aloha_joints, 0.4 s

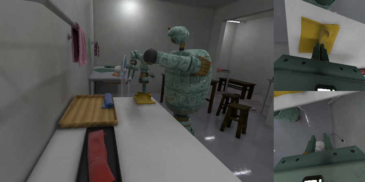R joints 95 73 -77 130 124 -109 0, 409 -298 153, 17 6 -98, 98 1 17, 26. L joints 109 -9 -106 99 133 -102 -44, 336 -57 73, 0 23 -97, -1 97 23, 5. Torso joints 298. Base. Camera 661 1030 386, -23 -94 -26, -97 22 6
[1.909, -0.149, -1.849, 1.721, 2.325, -1.775, -0.770, 0.04, 1.652, 1.281, -1.336, 2.264, 2.160, -1.897, 0.007, 0.24, 0.298, 0.000, 0.000, 0.000]

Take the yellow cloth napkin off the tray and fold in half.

[1.858, -0.234, -1.880, 1.610, 2.311, -1.784, -0.788, 0.06, 1.652, 1.281, -1.336, 2.264, 2.160, -1.896, 0.007, 0.24, 0.298, 0.000, 0.000, 0.000]
